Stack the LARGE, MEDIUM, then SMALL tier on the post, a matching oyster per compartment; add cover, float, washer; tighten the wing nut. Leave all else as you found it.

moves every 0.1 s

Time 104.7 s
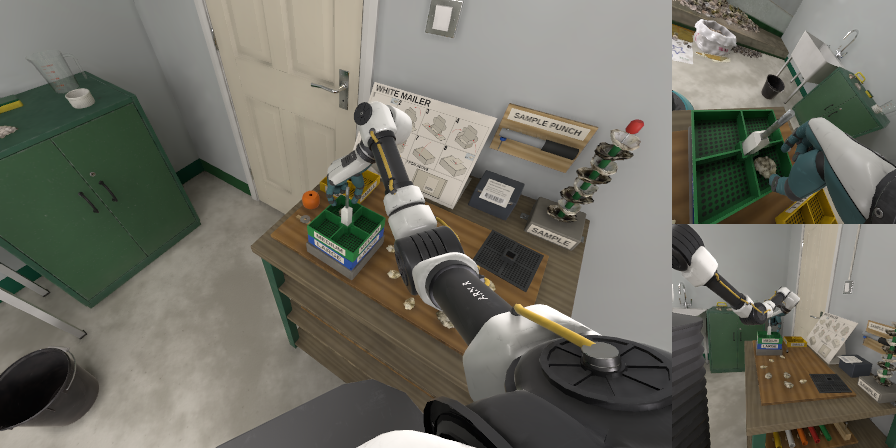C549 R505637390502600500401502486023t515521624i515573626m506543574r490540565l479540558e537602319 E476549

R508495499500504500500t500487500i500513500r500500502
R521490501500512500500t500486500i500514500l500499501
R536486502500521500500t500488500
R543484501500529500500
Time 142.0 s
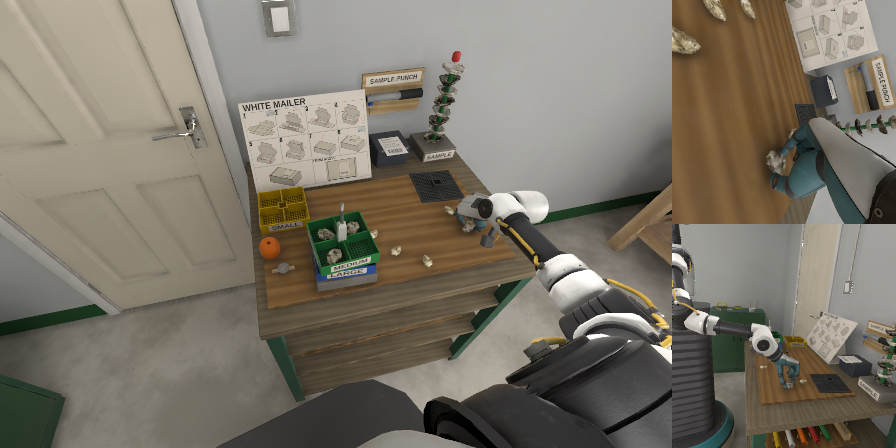C549 R596667395529592526430502571016t515523624i515565625m506543570r490540562l479540556e594602289 E476549

R499483499m500500497r500500497l500500498
R499471499m500500497r500500497l500500498
R499461499
R499462499m500500497r500501498l500501498
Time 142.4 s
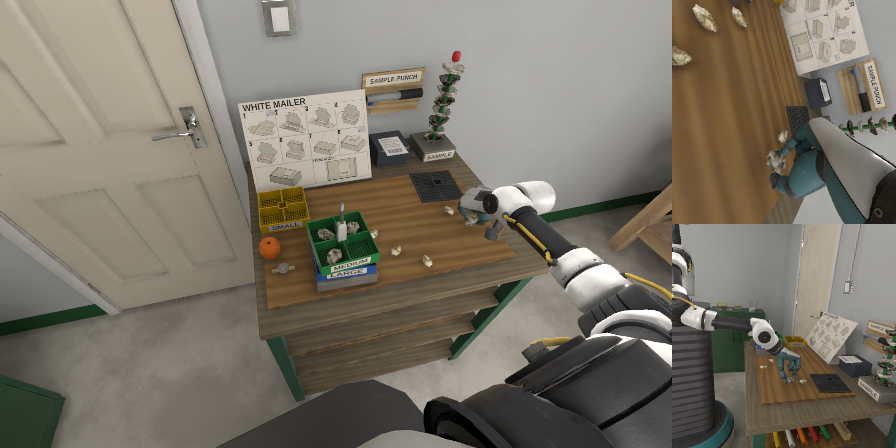C549 R596660395529592526430502571016t515523624i515565625m506543567r490540559l479540554e599596288 E476549

R499470499
R499483499
R498491499t500510498m500501498r499501499l500501499
hold
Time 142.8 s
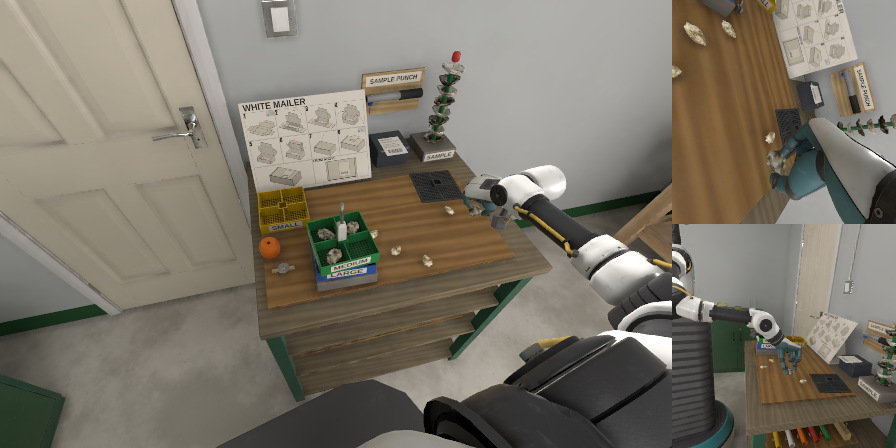C549 R596650396529592526430502571016t515523624i515565625m506544564r490541558l479541552e603590288 E476549

hold
Rt500509498i501491498m500501499r500501499l500500499
B500500501
B496497509
